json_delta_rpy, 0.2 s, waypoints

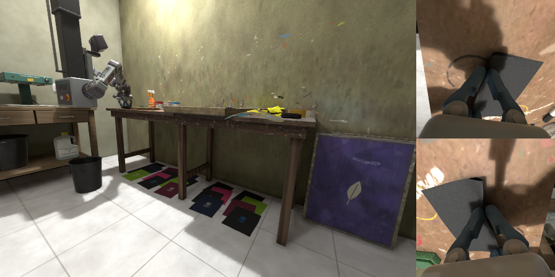R 402 -62 747, 12 0 -99, -99 0 -12, 2. L 402 53 747, 12 0 -99, 99 0 12, 1. Base. Camera -572 -1565 770, 84 50 -20, 52 -85 3

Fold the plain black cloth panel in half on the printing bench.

{"right": {"position": {"x": -5.1, "y": -0.2, "z": -12.9}, "rotation": {"roll": 0.2, "pitch": 6.1, "yaw": 0.0}, "grip": 0.07}, "left": {"position": {"x": -5.1, "y": -0.2, "z": -12.9}, "rotation": {"roll": -0.2, "pitch": 6.4, "yaw": 0.0}, "grip": 0.00}}
